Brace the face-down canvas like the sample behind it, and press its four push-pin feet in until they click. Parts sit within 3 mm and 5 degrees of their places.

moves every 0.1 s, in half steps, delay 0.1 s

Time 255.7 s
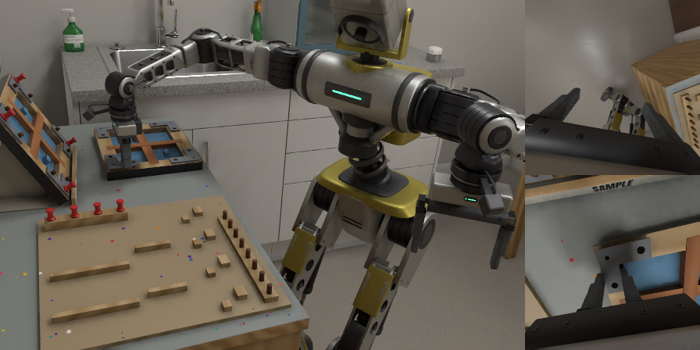C527 R419661572500600500463500593029e467590624 L585621423500600500404500529110e652585442

hold
hold
hold
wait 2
R500490500
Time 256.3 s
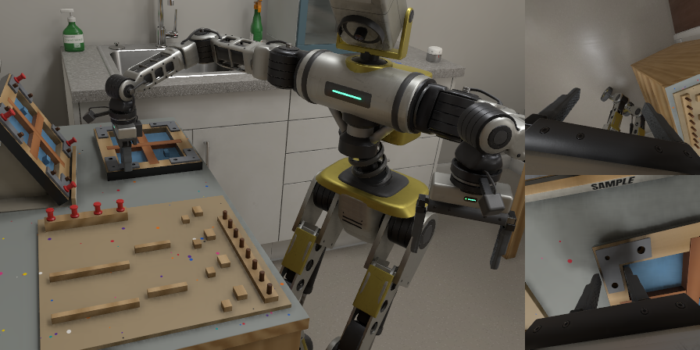C527 R419662572500600500463500593042e467590623 L585621423500600500404500529110e652585442

R503478497500498500497
R519458485500494500500
R537444469500488500497
R556460454501482499500
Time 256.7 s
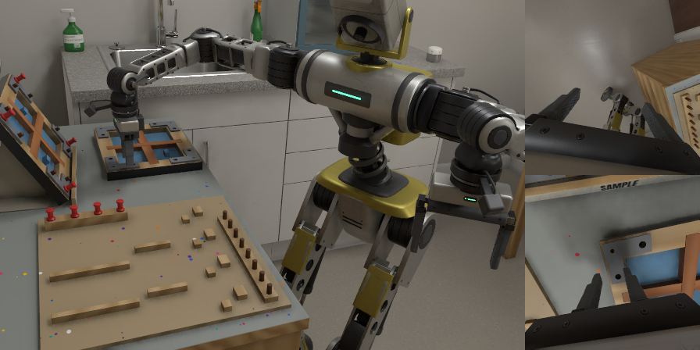C527 R422656570500600500460500591035e468590624 L585621423500600500404500529110e652585442

R570486442503478497497
R577500438503476497500
R577502438500476497497
R577500438500476497500
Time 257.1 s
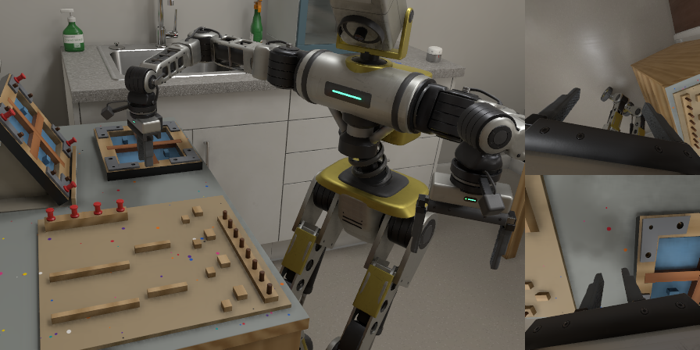C527 R438652557501600502445499583029e466589623 L585621423500600500404500529110e652585442

R575500436500476497500
R575500436501476499500e466488452 Le500502500
R577500438501476499497e465484440
R575498436501476499500e463484433
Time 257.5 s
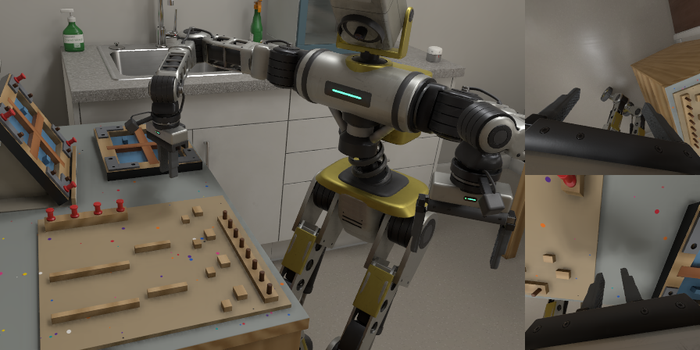C527 R454652543502600503430499572026e460588614 L585621423500600500404500529110e652585442

R577502438501476496500e464486421
R577500438500476497500 Le502496504
R577498438501478499500
R575500436501476499500
